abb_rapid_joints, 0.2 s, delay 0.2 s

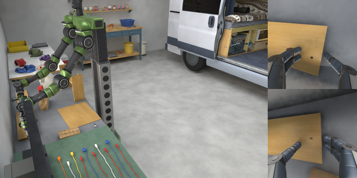R joints -9 35 40 57 -73 83, 642 -4 30, 0 26 -97, -1 -97 -26, 60, tips 0 -39 146, 12 38 147, -12 38 146. L joints 16 37 43 -25 -74 -100, 645 391 30, 0 -26 -97, 0 97 -26, 60, tips 0 40 146, 12 -37 147, -12 -38 147. Torso joints 660. Base. Camera 580 1957 1045, -44 -79 -43, -87 49 -1
T_ROB_R: MoveAbsJ [-9.2,34.6,40.4,57.4,-73.5,82.7], vmax, fine, tool0;
T_ROB_R: g_MoveTo 59.7;
T_ROB_R: Set_thumb [0.0,-39.0,145.5];
T_ROB_R: Set_index [11.5,37.8,146.7];
T_ROB_R: Set_middle [-11.5,37.8,146.3];
T_ROB_L: MoveAbsJ [15.8,36.6,43.1,-24.9,-74.0,-100.2], vmax, fine, tool0;
T_ROB_L: g_MoveTo 60.3;
T_ROB_L: Set_thumb [0.0,39.9,145.9];
T_ROB_L: Set_index [11.5,-37.4,146.6];
T_ROB_L: Set_middle [-11.5,-37.6,146.6];
Set_torso [660.3];
Set_base [0.0,0.0,0.0];

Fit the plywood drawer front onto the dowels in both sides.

T_ROB_R: MoveAbsJ [-11.0,36.1,37.1,58.0,-71.0,82.1], vmax, fine, tool0;
T_ROB_R: g_MoveTo 60.3;
T_ROB_R: Set_thumb [0.0,-38.8,145.4];
T_ROB_R: Set_index [11.5,38.5,146.7];
T_ROB_R: Set_middle [-11.5,38.5,146.3];
T_ROB_L: MoveAbsJ [14.1,35.4,44.9,-25.0,-75.1,-98.9], vmax, fine, tool0;
T_ROB_L: g_MoveTo 60.7;
T_ROB_L: Set_thumb [0.0,39.3,144.9];
T_ROB_L: Set_index [11.5,-37.6,146.5];
T_ROB_L: Set_middle [-11.5,-37.2,146.3];
Set_base [0.2,-0.1,0.0];
